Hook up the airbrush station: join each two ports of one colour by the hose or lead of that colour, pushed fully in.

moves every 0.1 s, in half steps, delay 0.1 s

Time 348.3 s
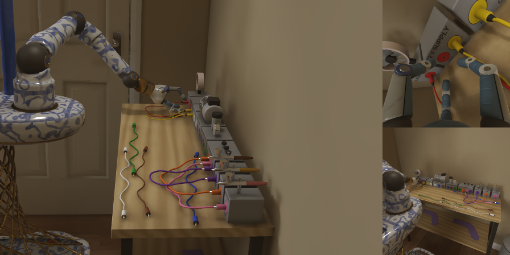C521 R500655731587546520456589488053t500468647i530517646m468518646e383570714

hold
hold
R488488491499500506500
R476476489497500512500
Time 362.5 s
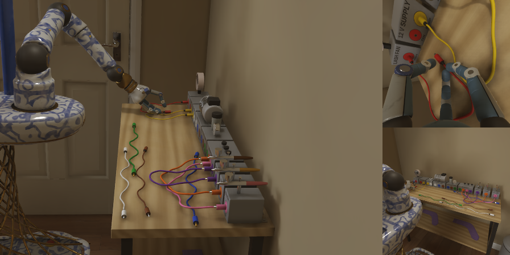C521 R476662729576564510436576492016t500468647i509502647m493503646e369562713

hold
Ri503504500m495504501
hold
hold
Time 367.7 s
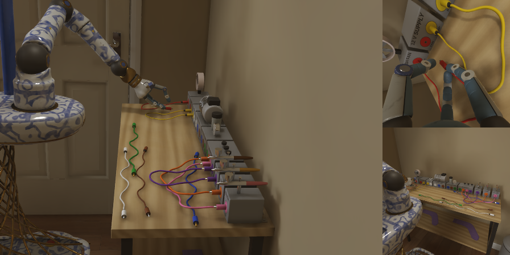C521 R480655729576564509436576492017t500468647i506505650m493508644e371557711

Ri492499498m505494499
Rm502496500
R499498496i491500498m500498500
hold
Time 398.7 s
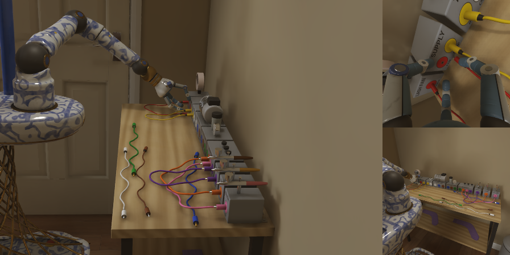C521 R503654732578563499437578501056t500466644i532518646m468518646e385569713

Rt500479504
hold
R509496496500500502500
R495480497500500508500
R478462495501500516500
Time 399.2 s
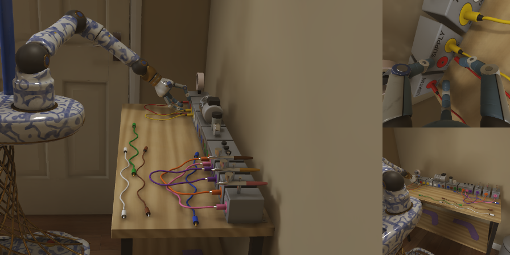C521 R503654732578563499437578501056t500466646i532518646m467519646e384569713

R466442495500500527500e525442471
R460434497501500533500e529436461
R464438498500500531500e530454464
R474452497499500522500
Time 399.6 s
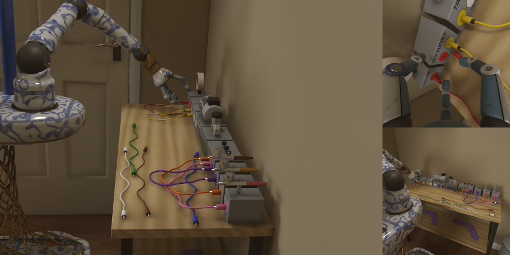C521 R496644732566575499425566501070t500446649i532519646m467518646e387551705

R486474497501500513500
R495490497
hold
hold
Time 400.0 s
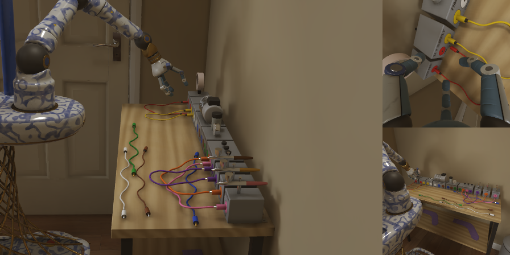C521 R493638732558582500418558501070t500445649i532519646m467518646e388544699

Rt500515500i487493502m513493502
Rt500520498i488493502m512493502
Rt500518498i486492501m513493501
Ri487493498m513493498
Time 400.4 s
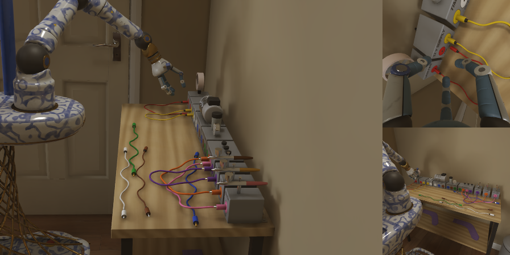C521 R493638732557582500418557501045t500462648i523513649m477513648e388544699

Rt500504499
hold
hold
Ri499499500
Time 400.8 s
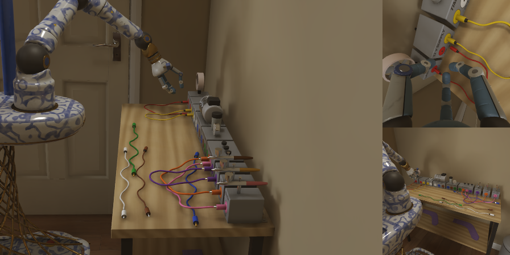C521 R493638732557582500418557501025t500468646i512507647m488507646e388544699

R499498496
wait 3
R478518489500498492500
R458538479500496482500
R440552473500494473500
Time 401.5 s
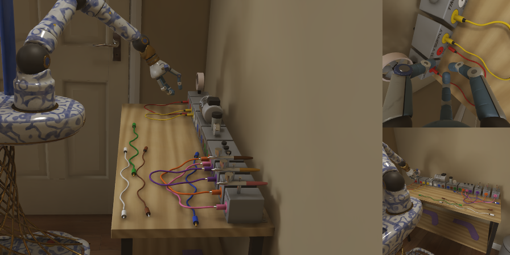C521 R490640731561580500420561500024t500468646i512507647m488507646e387544700

R435556470500492469500
R443548471500494473500
R458536477500496482500
R479520485500498490500
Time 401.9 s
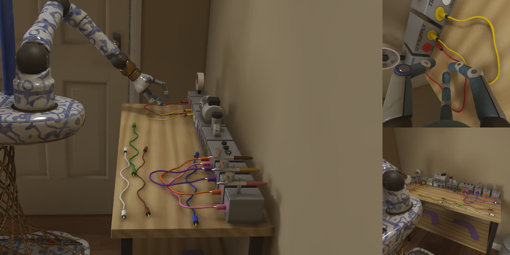C521 R478651726575566504434575497024t500468646i512507647m488507646e369553709

hold
hold
hold
R517508496500494500500
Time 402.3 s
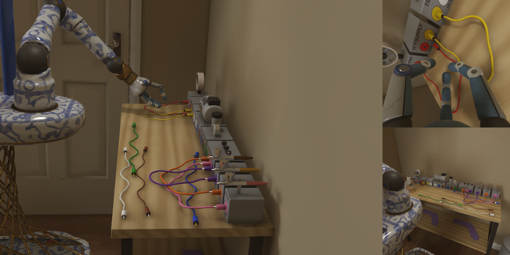C521 R477652725577564504436577496024t500468646i512507647m488507646e364558711

R536516495502488500500
R546522494502484500500
R546522494500484500500
R538526494500484500500e579520496
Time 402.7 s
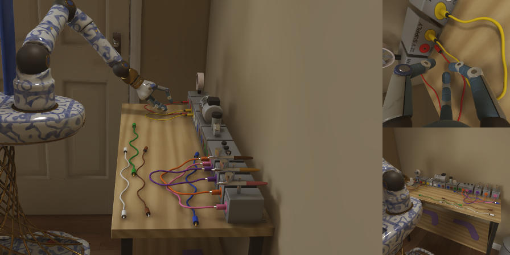C521 R484656725576564511437577491024t500468646i512507647m488507646e374557710

R530530494502486500500e568524496
R517526496502492500500
R505522497
hold
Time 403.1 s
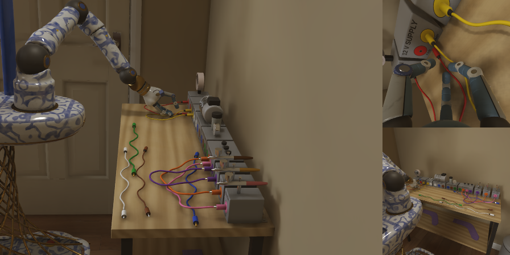C521 R490662724575564516437577486023t500468646i512505646m488506646e387558709

Ri500504501m500503502
Ri500508501m499506503
Ri500511502m500508503
Ri501513502m499511504
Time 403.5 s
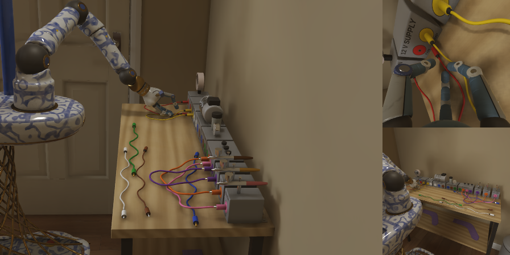C521 R490662724575564517437577486022t500468646i512504646m489504646e387559709

Ri492507501m507505501
Ri487505499m512503499
Ri487506499m513503498
Ri487505498m512501496
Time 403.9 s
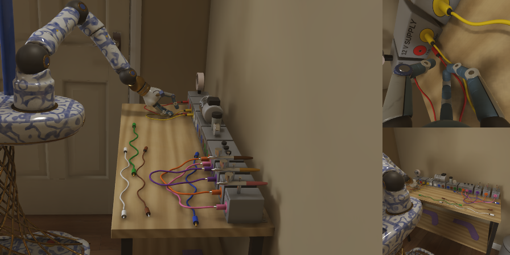C521 R490662724575564517437577486015t500468646i507504646m495504647e387559709

R500508498i486503497m511500495
Ri486503494m509500494
Ri490502495m504500496
Ri497501497m502500497
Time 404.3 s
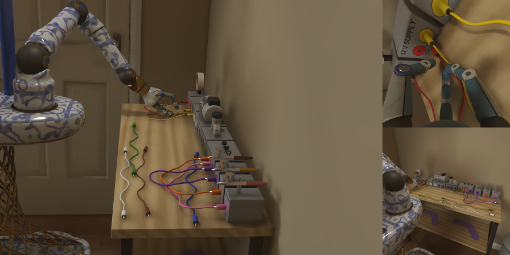C521 R490662724575564516437577486014t500468646i505503647m494503647e387559709

Ri499501498m502501498
Ri500502498m504502498
Ri500504499m505503499
Ri499502500m506504499
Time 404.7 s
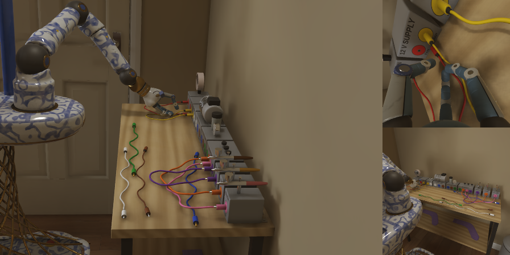C521 R490662724575564517437577486014t500468646i506502644m494502645e387559709

Ri499501501m506505500
R497502497m505505501
R485504505
R472504514m504506500
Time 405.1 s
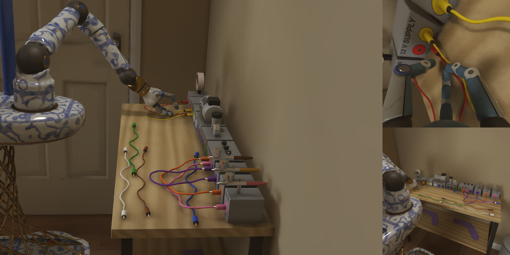C521 R490662725575564517437577486014t500468646i508502645m496502646e387559709

R463502521m501507500
R461502520m498508500
R459504520m495508500
R459504520m493508501
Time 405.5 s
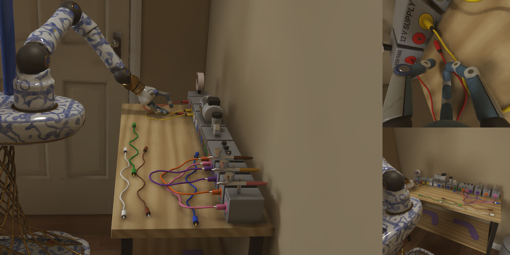C521 R483662729575564517437577486015t500468646i510501646m497503644e380560711

R461502520m492507503
R465502519m493505505
R479502510m498502503
R491504502m503499502
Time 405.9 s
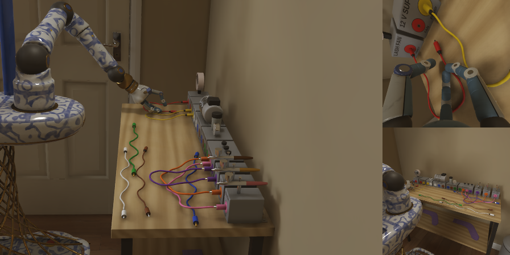C521 R476662734575564517437577486016t500468646i507502646m493503644e371561713

Rm507499500
Rm508499500
Ri507507501m494505502
Ri506507500m493505500
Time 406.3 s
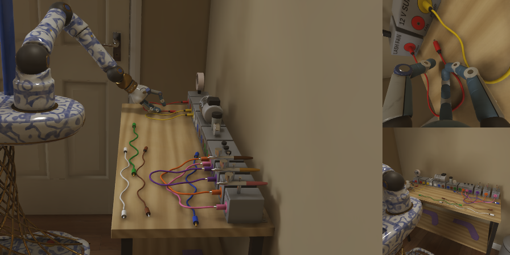C521 R475663734575564517437577486014t500468646i508501646m496501646e370562713

Ri505508499
Ri504510499m494506500
Ri503512499m494507500
Ri503514499m495508499
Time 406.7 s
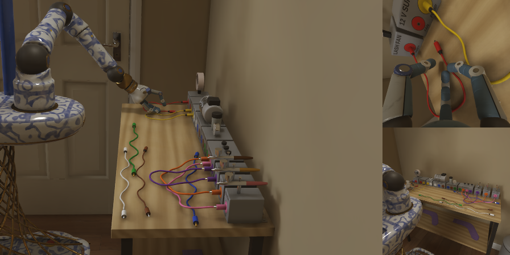C521 R476663734575564517437577486020t500468646i511504642m491503643e370562713

Ri506517502m495508499
Ri510519505m494508500
Ri510518505m490509503
R495506495
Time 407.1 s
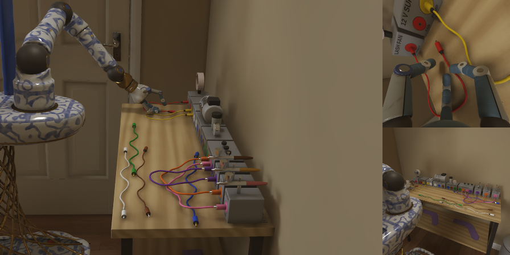C521 R476662734575564517437577486026t500468646i513509640m487508641e370562713

hold
Ri517507505m483507505
Ri518505505m482506505
R495506495500500502500i518505505m483507505
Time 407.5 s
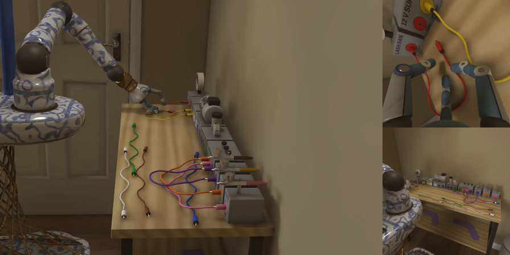C521 R475662734575564517437577486033t500468646i518509641m480508642e370561713

R481490492499500506500i516509504m485512504
R466470489497500514500i513515504m488518504
R457448489495500523500i510520502m490521502
R457434489494500529500i499503501m501501500
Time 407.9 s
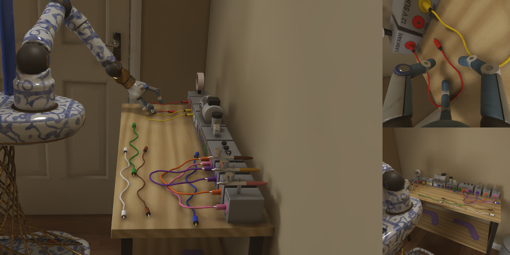C521 R471658733570570516432572485060t500468646i535519646m465521647e370555710

R466438489492500527500m504494499
R473452490493500521500
R485474495497500512500
R495490497
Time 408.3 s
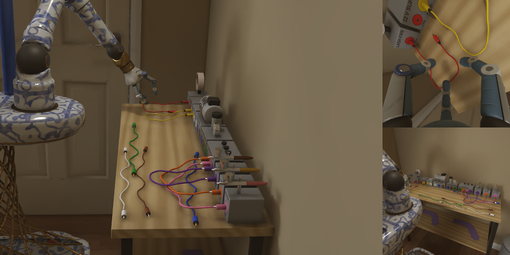C521 R464647731556582513420558482057t500468646i533520647m467519646e375535695

hold
hold
Ri492495499m508496500
Ri493496502m507496502
Ri493496502m507496502
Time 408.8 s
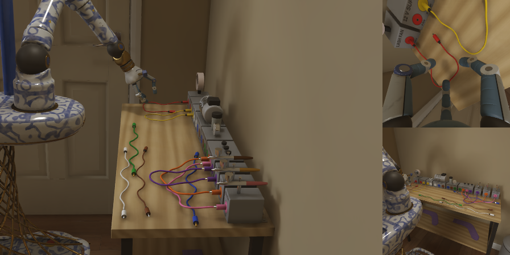C521 R464646731556582513420557482054t500468646i531518647m469518646e375535694

Ri493495502m507496502
Ri490494499m509495500
Ri489493498m511494499
Ri490494498m510494498
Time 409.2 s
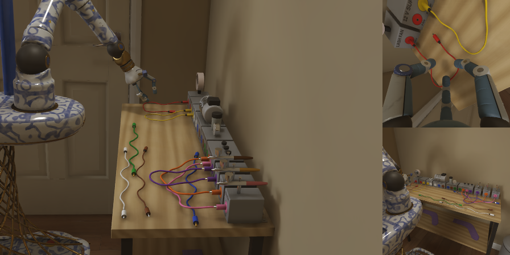C521 R464646731556582513420557482039t500468646i522512649m478513649e375535694

hold
hold
hold
R507504497501506494500
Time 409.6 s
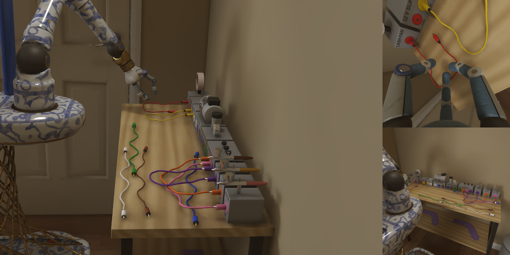C521 R464646731556582513420557482024t500468646i512507647m487507647e375535694

R517510498503514488500
R525514499502518482500
R531516498503520478500
R533516499503522476500
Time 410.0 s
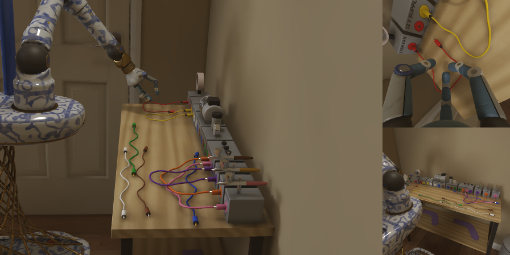C521 R468648731563578509423563489024t500468646i512506647m488507647e370542701

R531514498501520476500
R527512500500516480500
R521508498501510486500
R513504497
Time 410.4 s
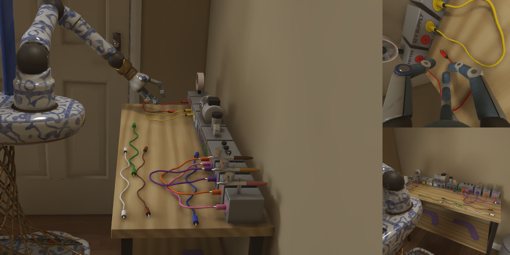C521 R475651732575567500433575500024t500468646i512506647m488507647e362559712

hold
hold
hold
R519514496
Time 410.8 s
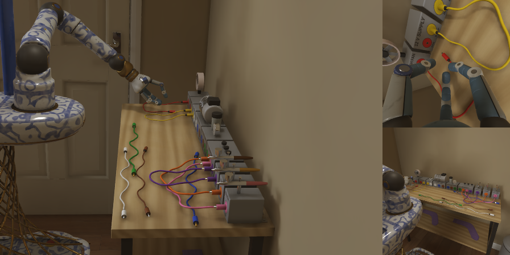C521 R477652732576565499435576501024t500468646i512506647m488507647e361563713

R538528494
R544536493
R536536495
R520532494
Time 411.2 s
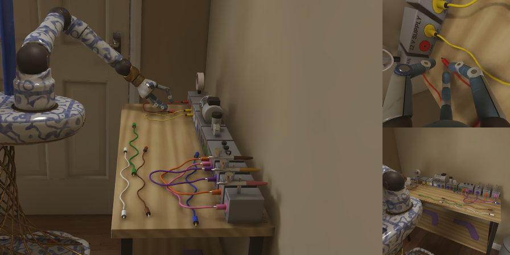C521 R484658731576565498435576501024t500468646i512506647m488507647e368567715

R507526495
R501512496
R499504496i500502500
Ri500504501m500504501
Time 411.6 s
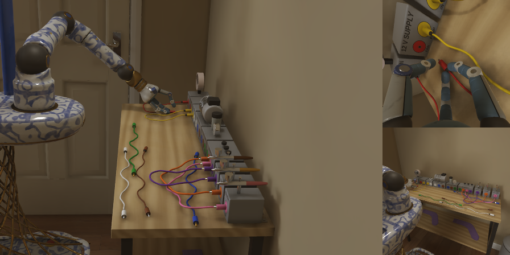C521 R486662731576565499435576501022t500468646i511504646m488505646e372571716

Ri501506501m500506501
R499502496i501508502m500508502
R495500493i502510502m499510502
R490498492500498500500i502511502m499511502
R490502492
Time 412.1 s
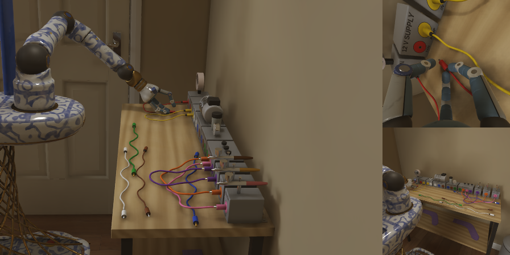C521 R486661731577564499436577501023t500468646i511507646m488507647e371571716

R491508492500498500500
hold
Ri502498501m500499500
Ri503497502m501499500
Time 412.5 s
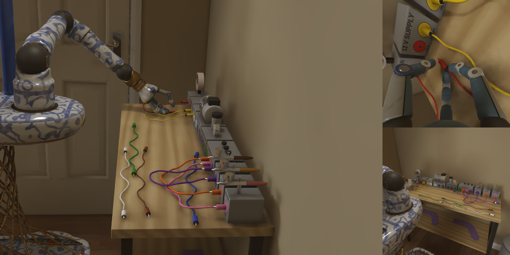C521 R485661731577564500436577501024t500468646i510508646m488507647e371570716

Ri504498503
Ri505501503m502503500
Ri505505503m501506501
Ri504509502m501509501
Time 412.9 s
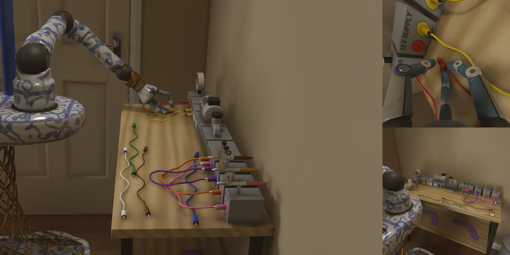C521 R485662731577564500436577500022t500468646i513503647m489504646e371570716

hold
Ri496501499m504499500
R497504495i487498496m511496498
Rm512496499
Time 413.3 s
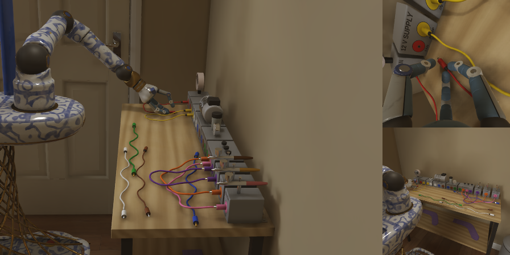C521 R485662730577564500436577500020t500468646i511504647m491504646e371570716

Ri490499497m513496497
Ri490499497m515497495
Rm514498492
Ri489499496m511502493
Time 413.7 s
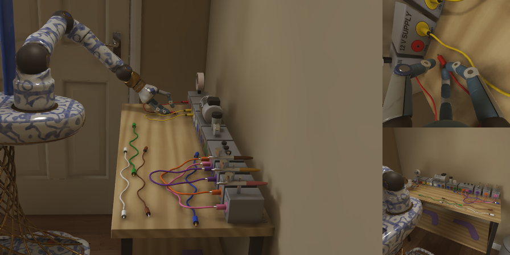C521 R485662730576564500436576500015t500468646i510502647m495501648e371570716

hold
hold
hold
R498482498
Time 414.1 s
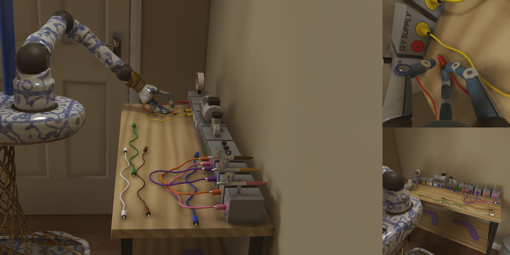C521 R485662730576564500436576500015t500468646i508502647m494502647e371570716

R498466498
R499462496m501500498
R498468498i490498496m502500496
R498480498i490498496
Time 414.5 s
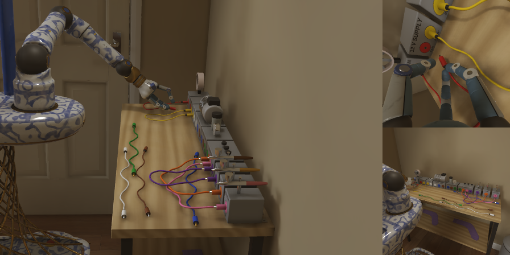C521 R485656730576564500436576500016t500468646i506503647m492503647e370566714

R499492496i491498496m508501494
Ri491498496m513501493
Ri491498496m518500492
R499500496500498498500
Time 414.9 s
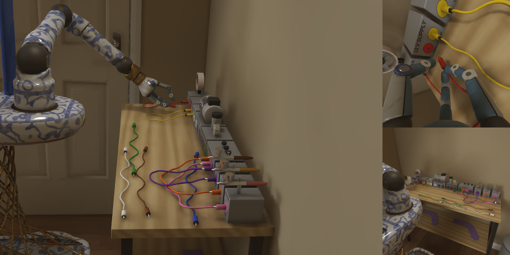C521 R485654730576564500436576500016t500468646i503503646m490504645e370564714

R508496491499494494500
R519492488500490492500
R521496488502480492500
R518506492502474492500e547506498
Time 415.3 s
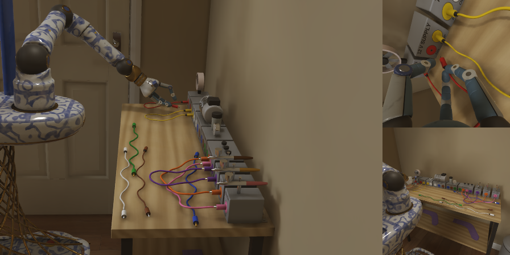C521 R488653729579561506439579495015t500468646i504503647m492504646e372564713

R523510497502478490500e546524504
R529510498502488490500
R519506498
R505502497501498496500
